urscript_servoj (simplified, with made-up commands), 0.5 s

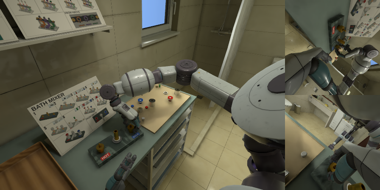R joints 133 19 -102 79 127 -107 -130, 701 -16 869, -1 0 -100, -98 -21 1, 34, tips 22 31 153, 34 82 155, 9 89 154. L joints 26 28 21 137 108 -71 114, 503 179 972, 7 -85 52, -45 44 78, 119, tips 21 14 152, 30 -130 154, 6 -130 154. Torso joints 289. Base. Camera 236 388 1504, 56 -61 -56, -75 -67 -1
right: servoj([2.3198, 0.3233, -1.7769, 1.3858, 2.2083, -1.8711, -2.2679])
right: rq_move(183)
right: set_thumb([0.022, 0.031, 0.153])
right: set_index([0.034, 0.082, 0.155])
right: set_middle([0.009, 0.089, 0.154])
left: servoj([0.4569, 0.4819, 0.3658, 2.3857, 1.8903, -1.2373, 1.9882])
left: rq_move(0)
left: set_thumb([0.021, 0.014, 0.152])
left: set_index([0.030, -0.130, 0.154])
left: set_middle([0.006, -0.130, 0.154])
set_torso([0.289])
set_base([0.000, 0.000, 0.0000])

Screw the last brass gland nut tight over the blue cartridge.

right: servoj([2.3156, 0.4208, -1.7603, 1.4305, 2.3108, -1.6559, -1.8898])
right: rq_move(228)
right: set_thumb([0.024, 0.058, 0.145])
right: set_index([0.032, 0.067, 0.151])
right: set_middle([0.008, 0.076, 0.150])
left: servoj([0.4607, 0.4842, 0.3664, 2.3888, 1.8904, -1.2357, 1.9941])
set_torso([0.287])
set_base([0.000, 0.000, -0.0001])
